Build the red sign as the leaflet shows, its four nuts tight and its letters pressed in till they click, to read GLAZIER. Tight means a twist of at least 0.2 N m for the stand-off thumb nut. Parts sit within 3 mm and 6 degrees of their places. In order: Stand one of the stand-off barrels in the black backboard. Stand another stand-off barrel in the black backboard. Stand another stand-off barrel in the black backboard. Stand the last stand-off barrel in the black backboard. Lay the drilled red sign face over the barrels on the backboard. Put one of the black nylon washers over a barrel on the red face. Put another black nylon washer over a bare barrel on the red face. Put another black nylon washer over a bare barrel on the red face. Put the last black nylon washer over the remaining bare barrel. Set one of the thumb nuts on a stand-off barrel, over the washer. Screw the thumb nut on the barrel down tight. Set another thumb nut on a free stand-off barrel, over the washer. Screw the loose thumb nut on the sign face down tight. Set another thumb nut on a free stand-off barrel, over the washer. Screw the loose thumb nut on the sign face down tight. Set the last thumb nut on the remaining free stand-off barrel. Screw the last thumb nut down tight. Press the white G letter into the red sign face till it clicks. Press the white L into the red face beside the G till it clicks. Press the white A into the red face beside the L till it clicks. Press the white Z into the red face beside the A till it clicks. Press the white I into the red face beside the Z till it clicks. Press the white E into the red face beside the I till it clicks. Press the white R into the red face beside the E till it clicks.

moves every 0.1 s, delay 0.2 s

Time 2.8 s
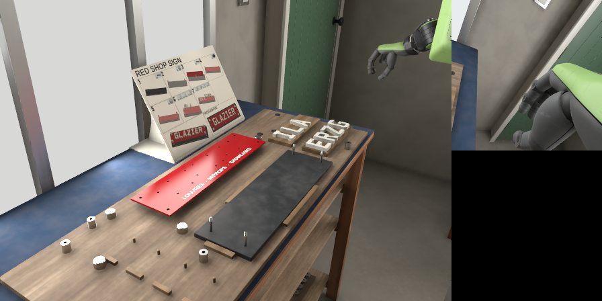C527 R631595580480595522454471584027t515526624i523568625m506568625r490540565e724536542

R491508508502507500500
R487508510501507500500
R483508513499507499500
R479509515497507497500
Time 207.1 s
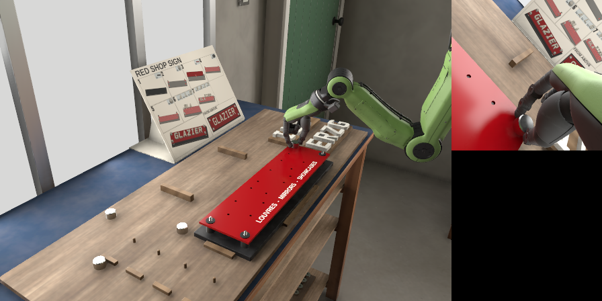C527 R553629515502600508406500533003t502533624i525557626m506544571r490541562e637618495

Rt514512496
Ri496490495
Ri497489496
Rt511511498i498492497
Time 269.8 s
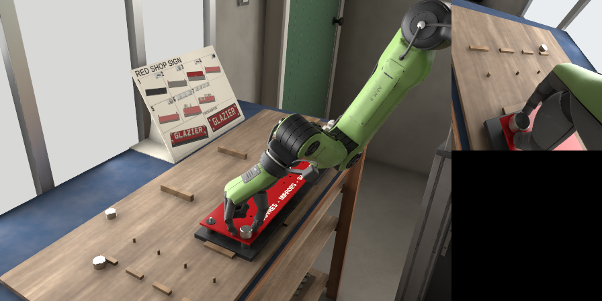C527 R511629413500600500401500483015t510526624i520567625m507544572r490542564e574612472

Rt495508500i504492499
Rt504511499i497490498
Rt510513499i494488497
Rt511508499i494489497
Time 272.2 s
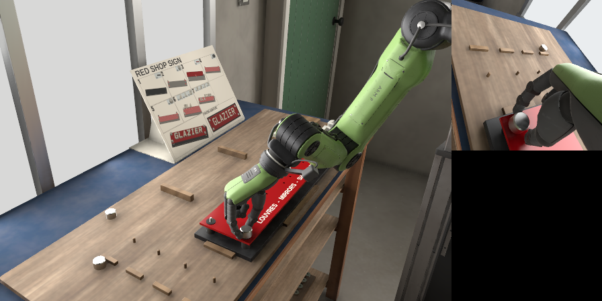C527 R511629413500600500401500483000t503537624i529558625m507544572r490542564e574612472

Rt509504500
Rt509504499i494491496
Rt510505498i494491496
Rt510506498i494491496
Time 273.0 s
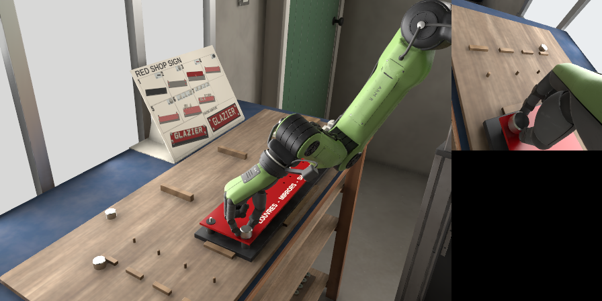C527 R511629413500600500401500483004t510533624i518560625m507544572r490542564e574612472

Rt504496500i498504500
Rt503493501i499508501
Ri500507501
Rt496497500i505504500
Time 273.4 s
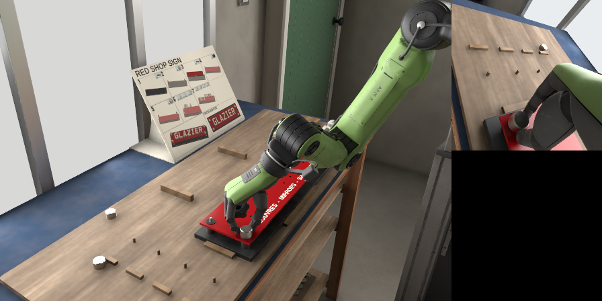C527 R511629413500600500401500483010t513529624i515563625m507544572r490542564e574612472

Rt490502500i511499500
Rt486506500i513495500
Rt490508500i510493500
Rt497508499i503492499
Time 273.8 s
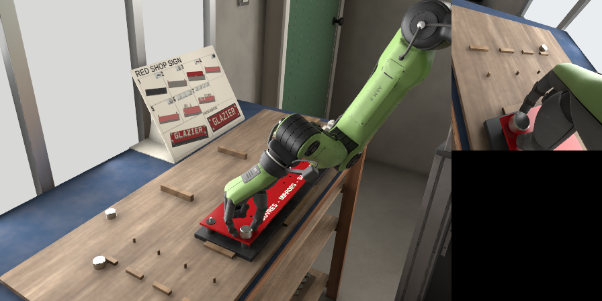C527 R511629413500600500401500483014t507527624i524566625m507544572r490542564e574612472

Rt505511499i496489498
Rt509512498i493487496
Rt510507500i494490497
hold
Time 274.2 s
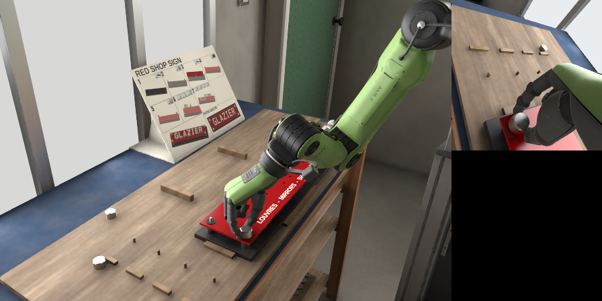C527 R511629413500600500401500483000t503537624i529558625m507544572r490542564e574612472

Rt509504499i495491497
Rt509505498i494491496
Rt510506498i494490496
Rt510507497i494490496
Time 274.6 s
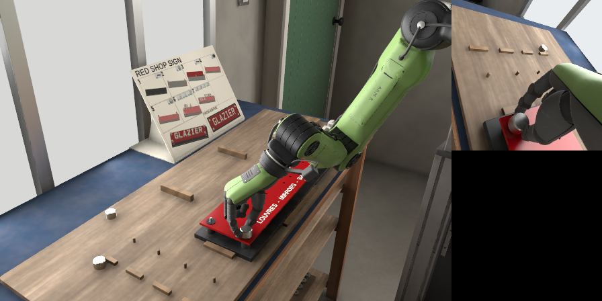C527 R511629413500600500401500483001t506536624i525560626m507544572r490542564e574612472

Rt510508497i495490496
Rt510510496i496490496
hold
Rt504497500i498503500
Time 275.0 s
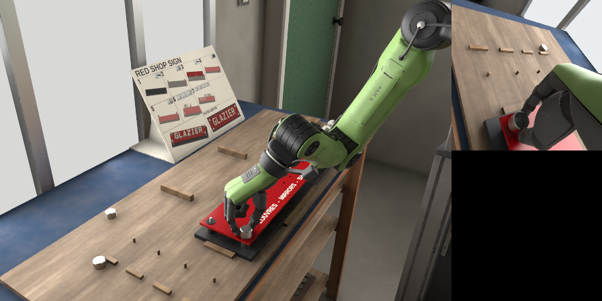C527 R511629413500600500401500483005t511532624i517560625m507544572r490542564e574612472

Rt503495500i499507500
Rt503494500i500508500
Rt499496500i503505500
Rt492500500i509501500
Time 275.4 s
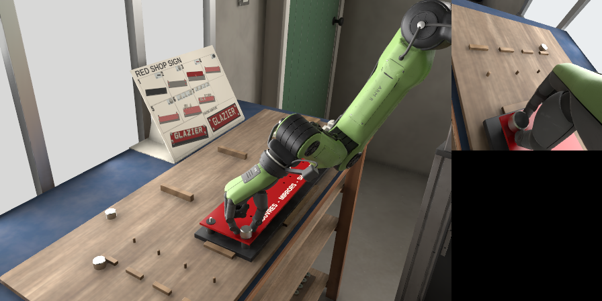C527 R511629413500600500401500483013t514527624i515565625m507544572r490542564e574612472

Rt486504500i512496500
Rt487507500i512493500
Rt494508500i506492500
Rt503510500i499490499
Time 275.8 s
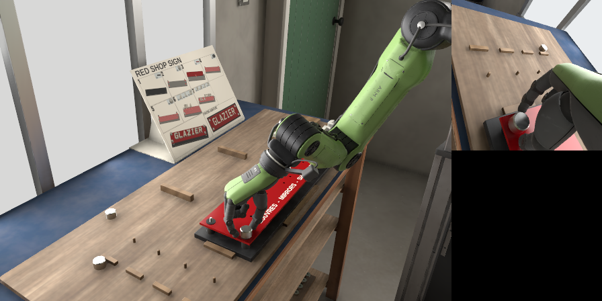C527 R511629413500600500401500483010t502529624i528564625m507544572r490542564e574612472

Rt509512499i494488497
Rt510511498i493487496
Rt509505499i494490497
Ri494491497
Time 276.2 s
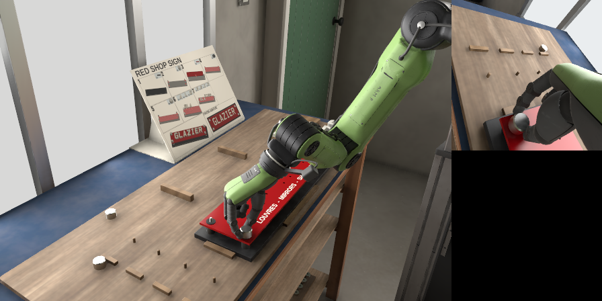C527 R511629413500600500401500483000t504538624i528558625m507544572r490542564e574612472

Rt509505499i494491496
Rt509506498i494491496
Rt510507498i494490496
Rt510508497i495490496
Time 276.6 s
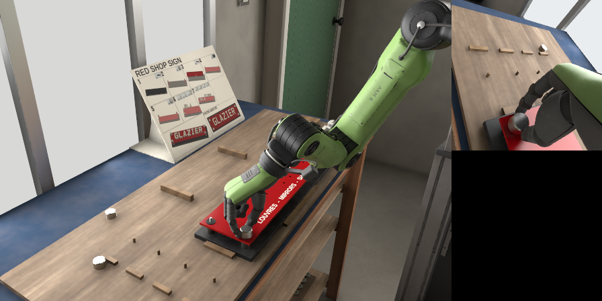C527 R511629413500600500401500483002t507535624i524560626m507544572r490542564e574612472

Rt510509496i496490496
Rt510510496i497490496
R500500499
Rt504496500i498505500
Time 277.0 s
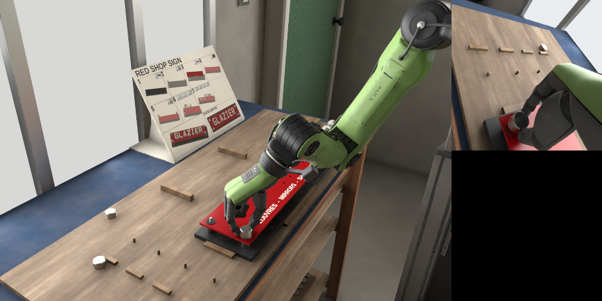C527 R511629413500600500401500483005t511532624i517560625m507544572r490542564e574612472

Rt503494501i499508501
Rt501494501i501508501
Rt494498500i506504500
Rt488502500i511498500
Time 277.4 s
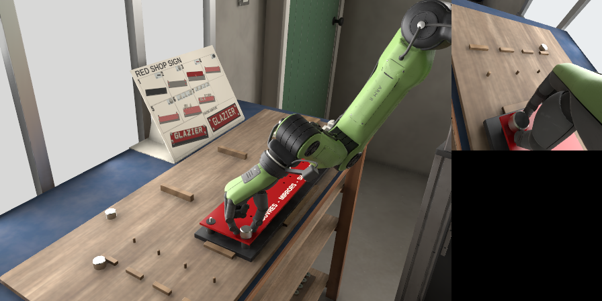C527 R511629413500600500401500483013t514527624i515565625m507544572r490542564e574612472

Rt486506500i513494500
Rt491508500i509493500
Rt499509499i502491499
Rt507512499i496489498
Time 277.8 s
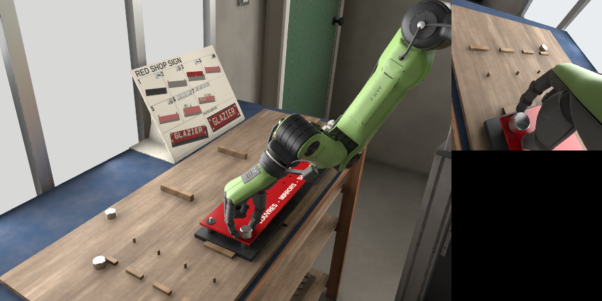C527 R511629413500600500401500483010t501529625i528563626m507544572r490542564e574612472

Rt510512498i493487496
Rt510506500i494490497
hold
Rt509504499i494491497
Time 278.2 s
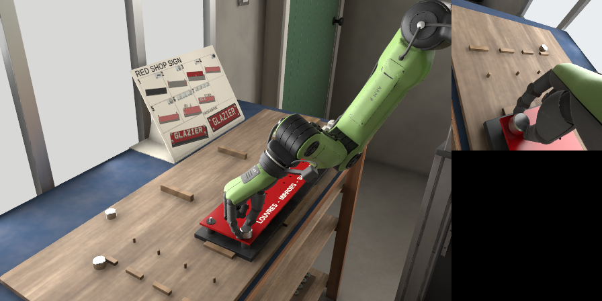C527 R511629413500600500401500483000t504538624i528558625m507544572r490542564e574612472

Rt509505498i494491496
Rt510506497i494490495
Rt510508497i495490496
Rt510509497i495490496
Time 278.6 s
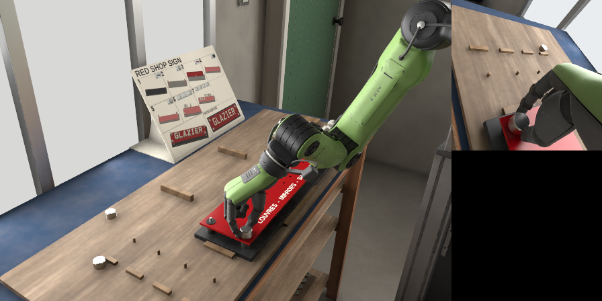C527 R511629413500600500401500483003t507534624i523560625m507544572r490542564e574612472

Rt510510497
Ri498490497
Rt505496500i498504500
Rt504494500i499507500
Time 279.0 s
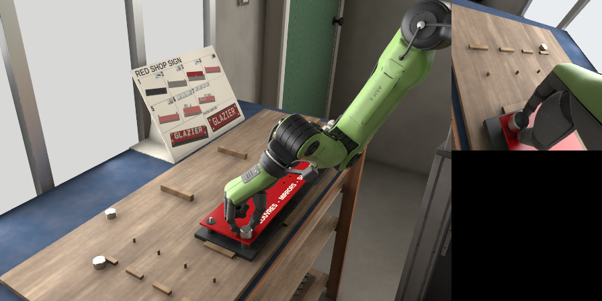C527 R511629413500600500401500483005t511532624i516560625m507544572r490542564e574612472

Rt503494500i500508500
Rt497497500i504505501
R500500500t490501500i509500501
Rt486505500i513495500
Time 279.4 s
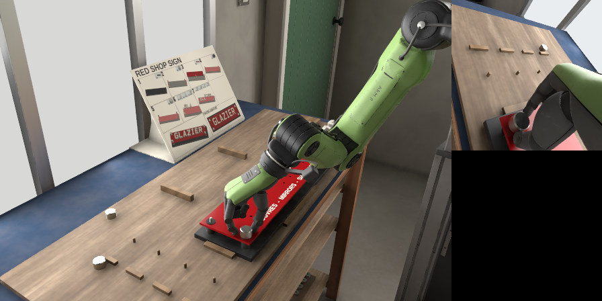C527 R511629413500600500401500483015t514526624i517567625m507544572r490542564e574612472

Rt488507500i511493500
Rt496508500i505492499
Rt504510499i497490498
Rt510512499i494487497
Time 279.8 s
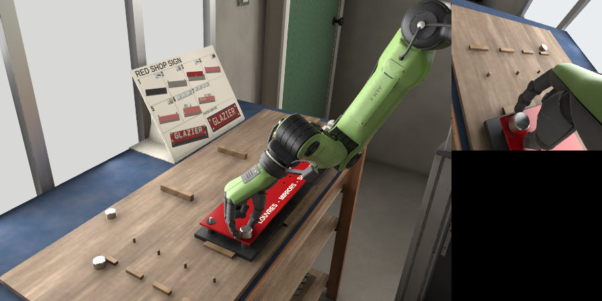C527 R511629413500600500401500483006t499532624i530561626m507544572r490542564e574612472

Rt511508499i494489497
Ri495491497
Rt508505499i494491496
Rt509505498i494491496
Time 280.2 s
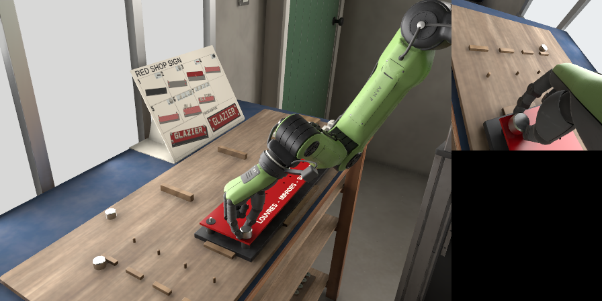C527 R511629413500600500401500483000t505537624i528558626m507544572r490542564e574612472

Rt509506498i494491496
Rt510507497i495490496
Rt510508497i495490496
Rt510509497i496490496
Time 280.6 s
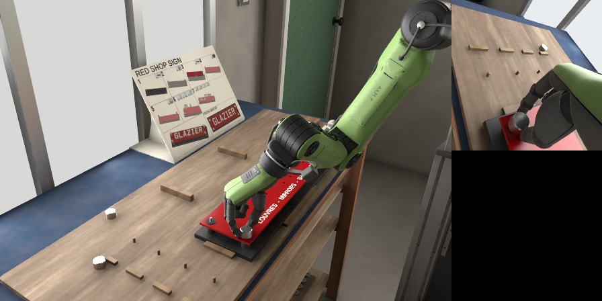C527 R511629413500600500401500483003t508534624i522560625m507544572r490542564e574612472

Rt510510497
Rt505497500i497503500
Rt504495500i498506500
Rt503494500i499508500
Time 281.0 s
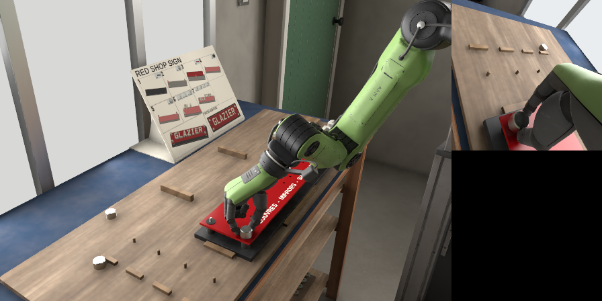C527 R511629413500600500401500483006t512531624i517560625m507544572r490542564e574612472

Rt499496500i502505500
Rt493499500i507501500
Rt488503500i512497500
Rt487507500i513494500
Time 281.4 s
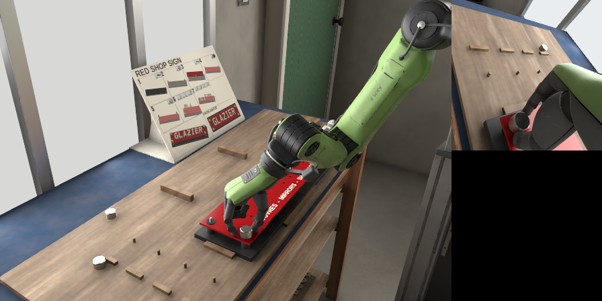C527 R511629413500600500401500483015t512525624i518567625m507544572r490542564e574612472

Rt492508500i508493500
Rt500510499i500491499
Rt507512499i494488498
Rt510512498i493487496
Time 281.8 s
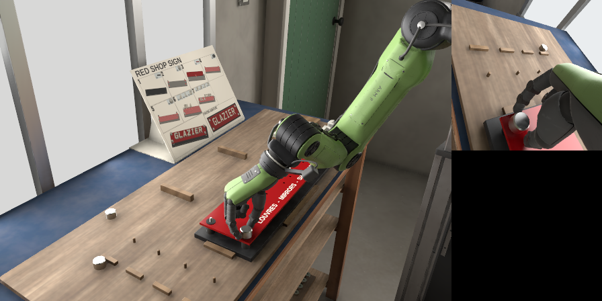C527 R511629413500600500401500483003t500534624i530559625m507544572r490542564e574612472

Rt509505500i494490497
hold
Rt509504499i494491496
Rt510505498i494491496
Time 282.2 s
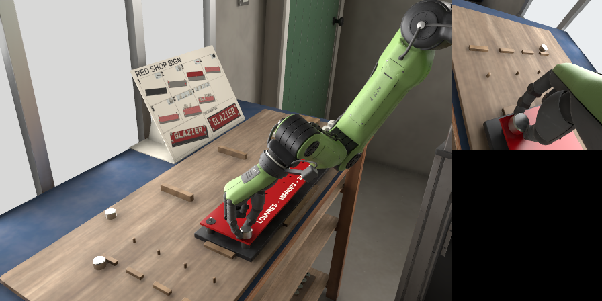C527 R511629413500600500401500483000t505537624i527559626m507544572r490542564e574612472

Rt510506497i494491495
Rt510507497i495490496
Rt510509497i496490496
Rt510510497i497490497
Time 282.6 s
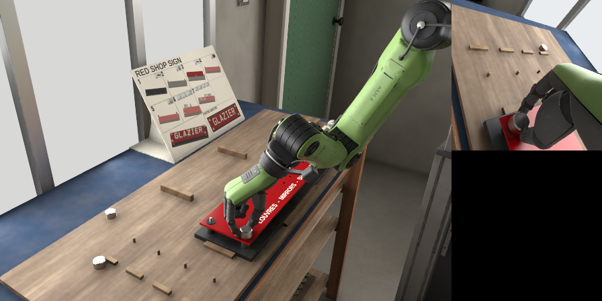C527 R511629413500600500401500483004t509533624i521560625m507544572r490542564e574612472

Ri498490497
Rt504496500i497504500
Rt503493500i498507500
Rt502494500i501507500
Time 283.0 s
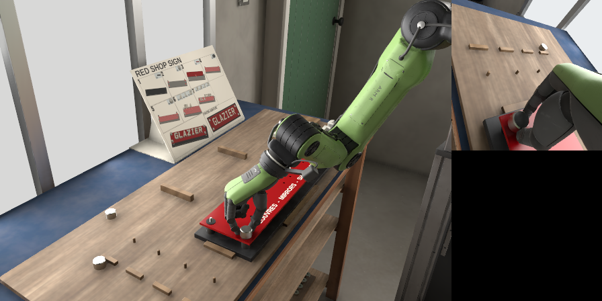C527 R511629413500600500401500483006t512531624i516560625m507544572r490542564e574612472

Rt496497500i505504501
Rt489502500i510499500
Rt486506500i513495500
Rt490508500i510493500
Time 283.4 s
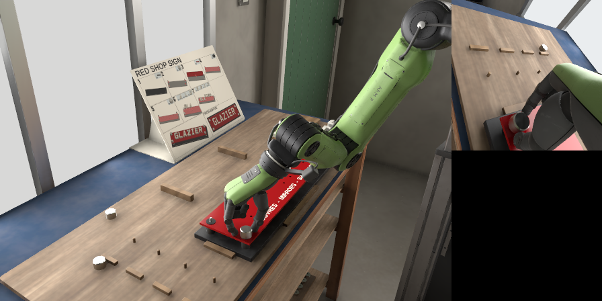C527 R511629413500600500401500483015t509526624i521566625m507544572r490542564e574612472

Rt497509500i503492500
Rt505511499i496489498
Rt509512498i493487496
Rt510506500i494490497
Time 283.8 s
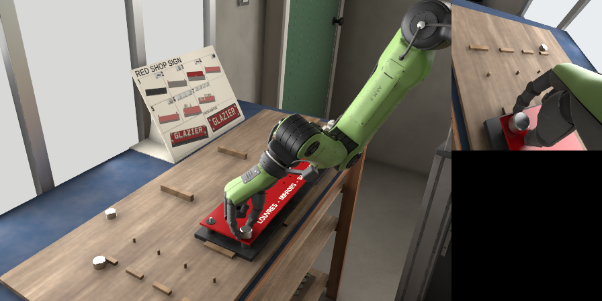C527 R511629413500600500401500483000t502536624i529559626m507544572r490542564e574612472

Rt509504500
Rt509504499i495491496
Rt510505498i495491496
Ri494490496
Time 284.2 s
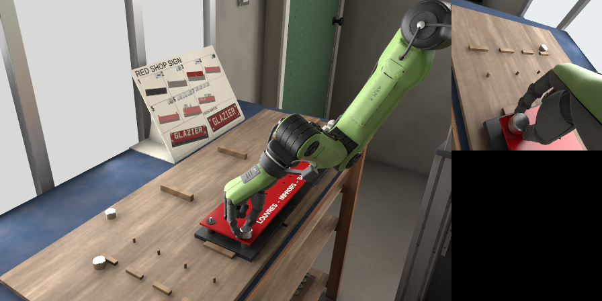C527 R511629413500600500401500483000t506537624i526559626m507544572r490542564e574612472

Rt510506497i494490496
Rt510508497i495490496
Rt510509497
Rt509510497i498490497
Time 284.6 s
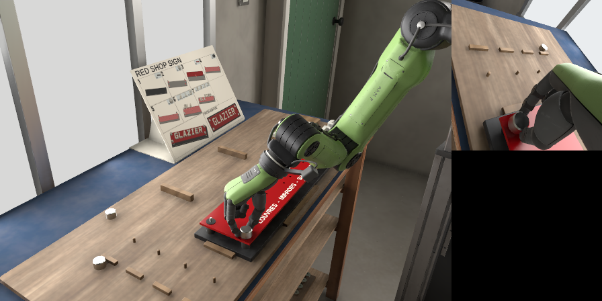C527 R511629413500600500401500483004t509533624i519560625m507544572r490542564e574612472

Rt505497500i498504500
Rt504494500i498507500
Rt503494500i499508500
Rt499496500i503505500
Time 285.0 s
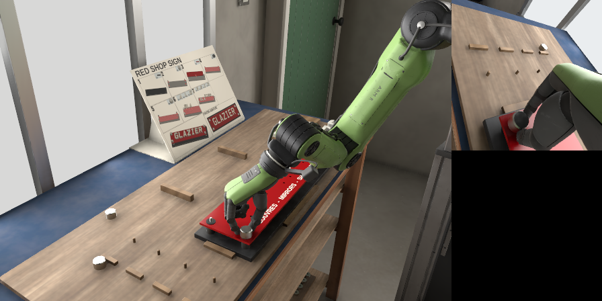C527 R511629413500600500401500483010t513529624i516562625m507544572r490542564e574612472

Rt492500500i509500500
Rt487504500i513496500
Rt487507500i512493500
Rt494508500i506493500
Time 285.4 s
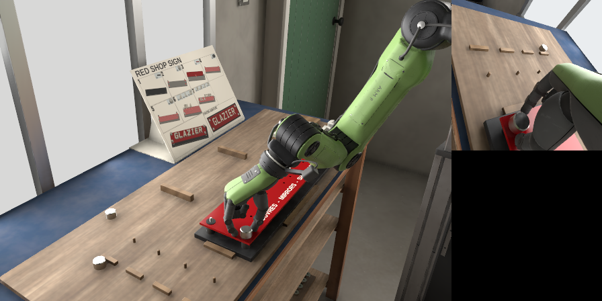C527 R511629413500600500401500483014t507527624i524566625m507544572r490542564e574612472

Rt502510500i498491499
Rt509512499i494488497
Rt509512498i493487496
Rt509505499i495490497
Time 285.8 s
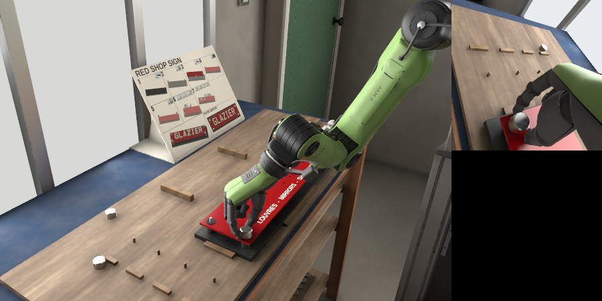C527 R511629413500600500401500483001t502536624i529559625m507544572r490542564e574612472

Ri495491497
Rt509504499i494491496
Rt510505498i494491496
Ri494491496
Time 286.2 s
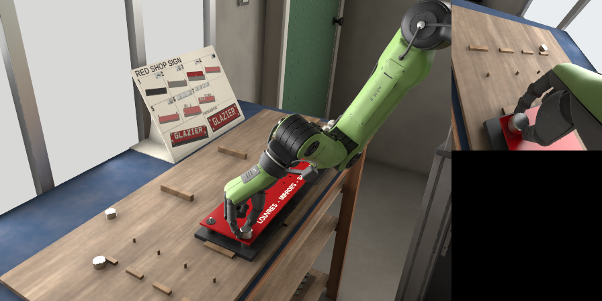C527 R511629413500600500401500483000t506536624i526559626m507544572r490542564e574612472

Rt510508497i495490496
Rt510509497i495490496
hold
Rt509511497
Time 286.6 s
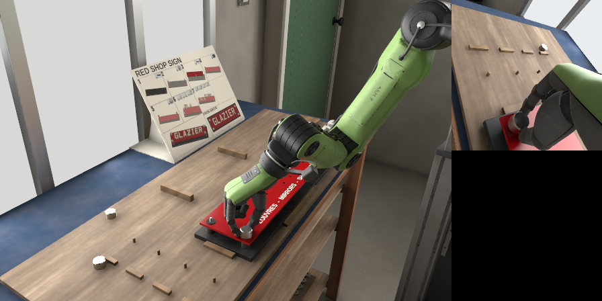C527 R511629413500600500401500483004t510533624i520560625m507544572r490542564e574612472

Rt504496500i499505500
Rt503493500i499508501
Rt501494500i501507501
Rt495498500i506503500
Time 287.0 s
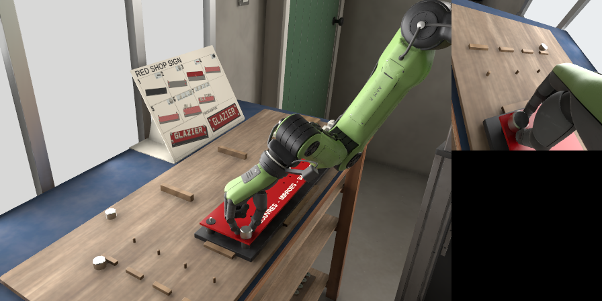C527 R511629413500600500401500483011t514528624i516563625m507544572r490542564e574612472

Rt488503500i511498500
Rt486506500i513494500
Rt491508500i509493500
Rt499509500i501492499
